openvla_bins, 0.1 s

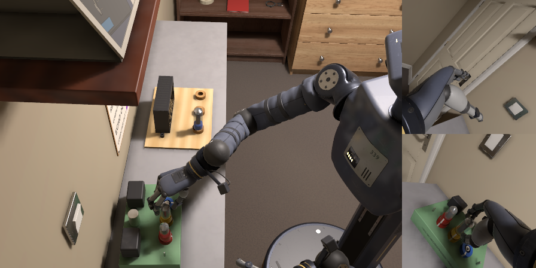R -101 210 1178, -31 72 62, -86 7 -51, 41, tips 15 19 124, 24 75 126, 6 75 125, -10 41 65, -22 39 58. L 75 316 843, -98 -14 15, 20 -64 74, 96, tips 15 12 123, 21 -106 124, 4 -106 125, -13 -107 122, -28 -104 102. Camera 1156, 0 -66 -75

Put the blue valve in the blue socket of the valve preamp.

128 124 123 128 128 128 109 128 128 128 128 128 128 128 128 128 128 128 128 128 128 128 128 128 128 128 128 128 255 128 128 128 128 128 128 128 128 128 128 128 128 128 128 128
